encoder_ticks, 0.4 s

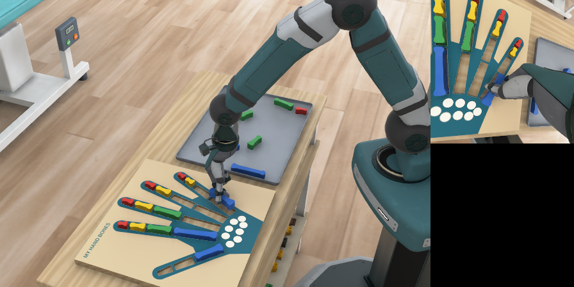R joints 20 25 119 36 48, 456 -104 44, -22 56 -80, 30 -74 -60, 0, tips 49 44 120, 21 45 120, 5 41 64. Torso joints 530. Base. Camera 727 819 1001, -19 -75 -64, -97 25 0
2273,2338,3397,2455,2597,0,49,44,120,21,45,120,5,41,64,530,0,0,2048

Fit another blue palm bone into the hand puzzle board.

2271,2348,3398,2444,2595,0,48,46,120,21,44,120,5,40,65,530,0,0,2048
